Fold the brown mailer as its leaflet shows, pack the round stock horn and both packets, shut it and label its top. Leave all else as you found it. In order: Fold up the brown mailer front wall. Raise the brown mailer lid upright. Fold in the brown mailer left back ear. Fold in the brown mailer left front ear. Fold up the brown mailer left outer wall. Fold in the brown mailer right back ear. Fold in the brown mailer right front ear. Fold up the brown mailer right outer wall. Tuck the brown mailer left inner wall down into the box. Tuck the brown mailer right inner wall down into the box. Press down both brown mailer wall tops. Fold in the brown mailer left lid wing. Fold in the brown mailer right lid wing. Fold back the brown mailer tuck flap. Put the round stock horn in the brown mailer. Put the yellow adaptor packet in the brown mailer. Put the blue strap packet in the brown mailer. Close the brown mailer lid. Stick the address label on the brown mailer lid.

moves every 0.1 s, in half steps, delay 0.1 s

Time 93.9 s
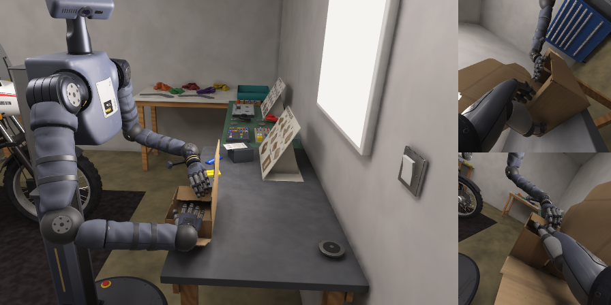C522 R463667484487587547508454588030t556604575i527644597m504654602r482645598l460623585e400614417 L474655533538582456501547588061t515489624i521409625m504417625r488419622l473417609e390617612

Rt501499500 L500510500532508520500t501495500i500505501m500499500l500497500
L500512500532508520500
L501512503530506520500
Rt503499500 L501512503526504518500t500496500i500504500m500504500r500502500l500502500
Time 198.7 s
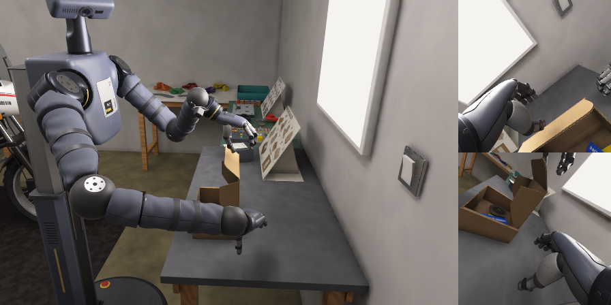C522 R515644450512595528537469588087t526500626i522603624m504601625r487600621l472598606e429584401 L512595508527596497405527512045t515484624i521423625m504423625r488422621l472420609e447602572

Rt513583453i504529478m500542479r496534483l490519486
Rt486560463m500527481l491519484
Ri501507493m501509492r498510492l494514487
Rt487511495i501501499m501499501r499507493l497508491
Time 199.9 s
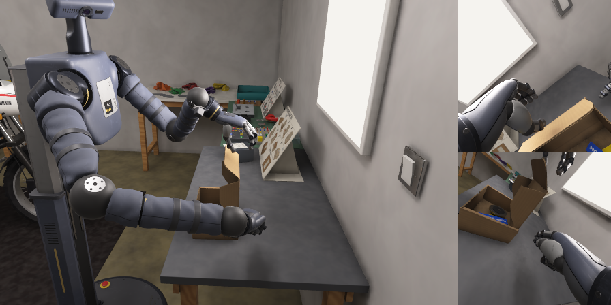C522 R515644450512595528537469588000t531586598i529615619m505539569r490537562l477536561e429584401 L512595508527596497405527512045t515484624i521423625m504423625r488422621l472420609e447602572

R504506529497492501500t501497499 Lt500502500i500498500m500498500r500498500l500498500
R511516576492480502500t500498500
R518522609489472502500
R519524614488470504500
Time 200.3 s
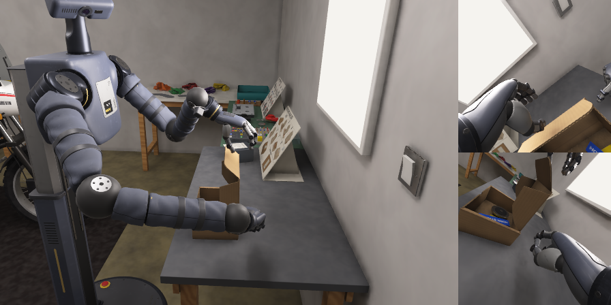C522 R515645454511596527534471589000t533579594i529610621m505540564r490537559l478537555e433586405 L512595507527596497405527512048t515485624i521422625m504422625r488421621l472419610e447602572

R515524602489472502500e565502576
R509522586492474502500
R504520568493476500500 L492506497
R502520557494478501500 L485516497
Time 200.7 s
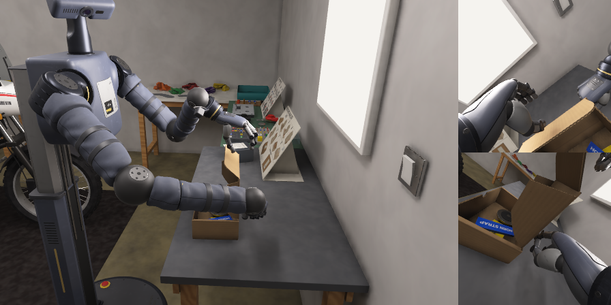C522 R519651479503598521512479597000t533578594i529610621m505540564r490537559l478537555e447587422 L512596508527596497405527512049t515485624i521421625m504421625r488420621l472418609e447602572

R499516543496484499500 L471524500
R495510528497488501500 L457526502
R493504514 L444524500
R492500504 L438524499
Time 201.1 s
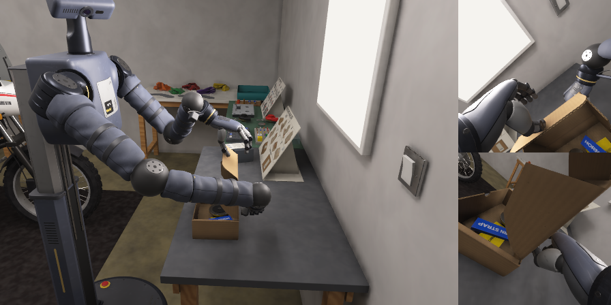C522 R519655488500598517500483598000t533578594i529610621m505540564r490537559l478537555e452587432 L507600508527596497405527512049t515485624i521421625m504421625r488420621l472418609e444606573

R491500499 L438530499
R494500498 L440538500t500502500
R493500500 L446544502t500503501
R493500500 L450548502e463522523
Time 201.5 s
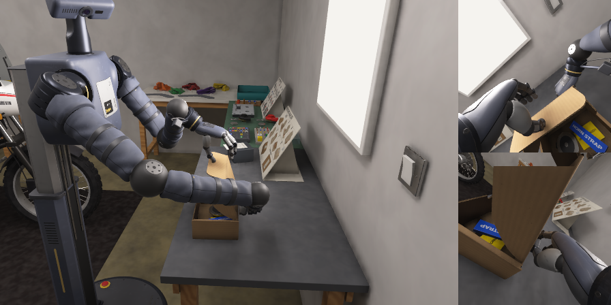C522 R517655489500598517499483598000t533578594i529610621m505540564r490537559l478537555e451588431 L493606508527596497405528512047t515484624i521421625m504421625r488420621l472418609e436612575

R494500501 L456550501t500504501e463520526
L460552502e464520524
L470550501t499503500
L480548501
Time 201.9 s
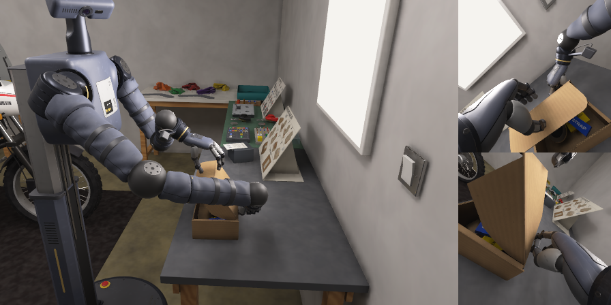C522 R516655489500598517499483598000t533578594i529610621m505540564r490537559l478537555e451588430 L484616508527596497405527512050t516486625i521421625m504421625r488420621l472418609e428617580

L493546500
L503542499
L512534501499500497500t499499499
L521528502498500492500t499497499
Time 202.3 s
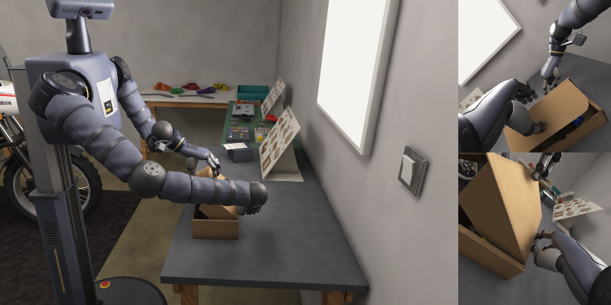C522 R516655489500598517499483598000t533578594i529610621m505540564r490537559l478537555e451588430 L481626508527596497404527512053t515489625i521421625m504421625r488420621l472418609e423619583

L518520502
Lt499495500
Lt499494500
Ri501500501 L504502501
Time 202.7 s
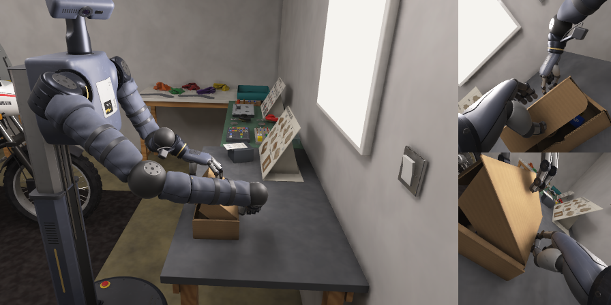C522 R516655489500598517499483598000t533578594i528610621m505540564r490537559l478537555e451588430 L484630508530595497405530512053t515490624i521421625m504421625r488420621l472418609e421619585

Rt500499501 Lt500494500
Lt500494500
Ri501501500 Lt500493500
Ri501499500
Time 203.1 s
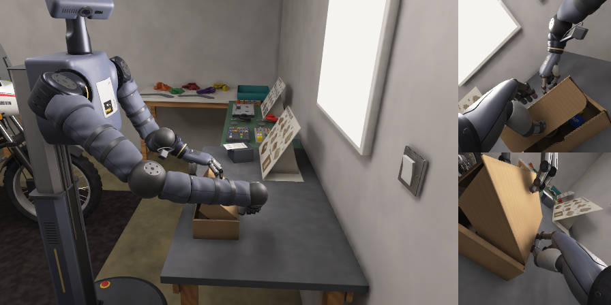C522 R516655489500598517499483598000t533578594i528610622m505540564r490537559l478537555e451588430 L484630508530595497405530512051t515488624i521421625m504421625r488420621l472418609e421619585

hold
Ri501498500
Ri501501499
Ri501501499
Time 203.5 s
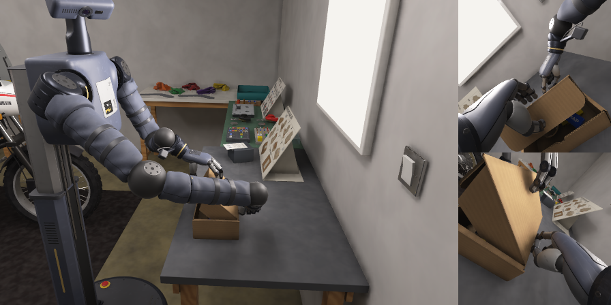C522 R516655489500598517499483598000t533578594i529609622m505540564r490537559l478537555e451588430 L484630508530595497405530512049t515485624i521421625m504421625r488420621l472418609e421619585

L506504502502502501500t500499500i500508500m500508500r500508500l500507500
L508508503501502506500t501496500i500502500m500501500r500506500l500506500
L511510502500500500500t501492500i500503500m501500500
L511510502498500482500
L505514503495500468500m500499500
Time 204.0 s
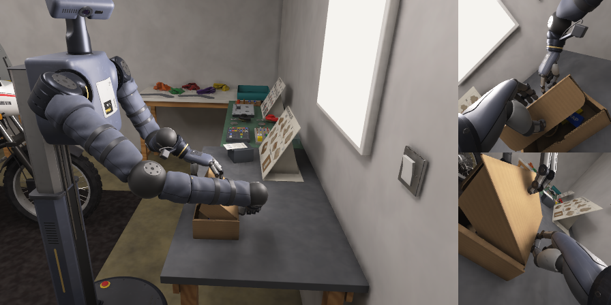C522 R516655489500598517499483598000t533578594i529610621m505540564r490537559l478537555e451588430 L484631508528596497405528513046t515485624i521425625m504423625r488426621l472424609e422619585

L492524504494500462500e465506534
L488528504495500465500t500494499i500503500m500503500r500502500l501502500
L489528502498500472500r500503500l501503500
Rt500501500 L490526500497500476500
